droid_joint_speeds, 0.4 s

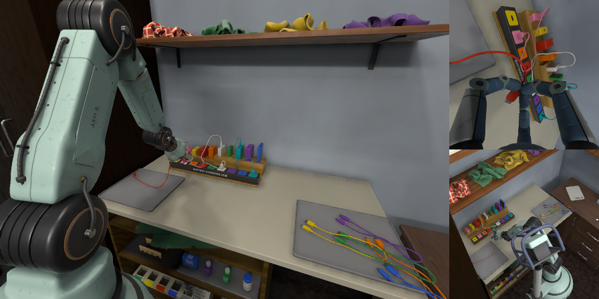R joints -15 23 125 14 -23 42, 565 128 157, 75 11 -65, 51 -73 47, 4, tips 0 -14 133, 0 2 132, -12 7 132. Torso joints 309. Base. Camera -144 -360 551, 85 35 -40, 38 -93 0

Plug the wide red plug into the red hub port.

[0.02, 0.42, -0.24, 0.16, -0.80, 0.71, 1.00, 0.000, 0.000, 0.000, 0.000, 0.000, 0.000, 0.000, 0.000, 0.000, 0.000, 0.000, 0.000, 0.000]
